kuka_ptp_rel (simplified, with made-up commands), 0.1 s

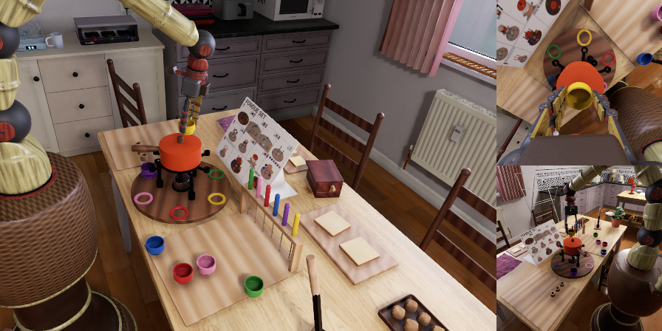R joints 23 8 26 93 8 60 37, 515 -172 299, -8 16 -98, -90 -43 0, 54. Torso joints 249. Base. Camera -231 -1028 927, 65 50 -57, 65 -75 7

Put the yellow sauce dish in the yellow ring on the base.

PTP_REL {A1 1.81, A2 2.08, A3 -0.58, A4 -2.34, A5 -0.34, A6 1.01, A7 -1.54}
GRIP(45.3)
